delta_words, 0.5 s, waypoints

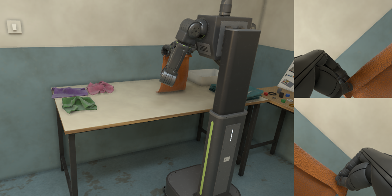R 344 335 1914, -25 83 49, -37 -55 75, 0, tips 9 36 104, 16 38 104, 2 50 106, -10 39 103, -23 40 92. L 162 337 1824, -24 84 49, 37 55 -75, 2, tips 13 -26 104, 16 -41 105, 5 -40 106, -10 -39 102, -23 -40 92. Base. Camera 658, 2 36 93, 100 -6 0

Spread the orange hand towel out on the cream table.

R right 37 down 82 near 73 tipnear 8 tipright 4t506519492i501492497m501493498r500500500 L right 36 down 82 near 74 tipnear 8 tipright 4 close 2t501481493i500511495m499507496r500499500l500499500 B500500500
